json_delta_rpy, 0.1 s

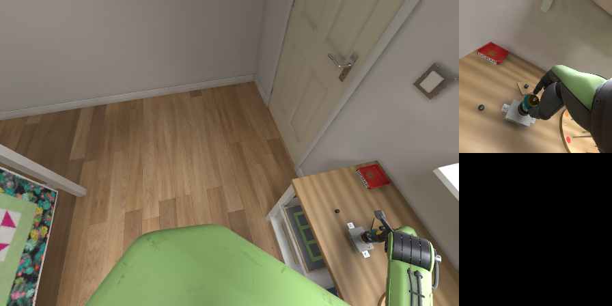R 428 -353 128, 9 8 -99, 64 -77 0, 20, tips 10 22 124, 17 71 126, 6 44 66, -10 42 58. Base. Camera 108 34 789, 44 26 -86, 51 -86 0

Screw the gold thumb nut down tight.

{"arm": {"position": {"x": 0.8, "y": 0.0, "z": -0.4}, "rotation": {"roll": -2.1, "pitch": 2.2, "yaw": 4.5}, "middle": {"middle_x": 0.0, "middle_y": -0.8, "middle_z": 2.7}, "ring": {"ring_x": 0.1, "ring_y": -0.9, "ring_z": 2.5}}}
